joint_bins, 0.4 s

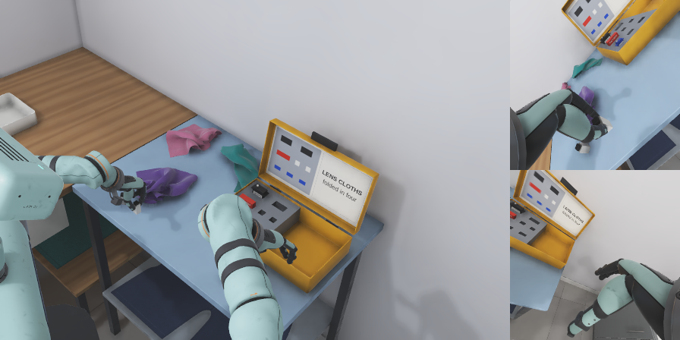R joints 108 52 -78 108 -139 98 -127, 515 -57 1083, 0 0 -100, 100 0 0, 81, tips 13 -10 103, 18 89 104, 3 90 105. L joints -9 64 8 135 63 -95 87, 371 402 884, 0 0 -100, -92 -39 0, 4, tips 13 -28 104, 13 -51 105, 5 -38 53. Torso joints 236. Base. Camera 159 -637 1910, 36 66 -65, 90 -44 6

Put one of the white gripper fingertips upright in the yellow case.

128 128 128 128 128 128 128 255 128 128 128 128 128 128 128 128 128 176 148 109 122 164 99 157 0 128 128 128 128 128 128 128 128 128 128 128 128 128
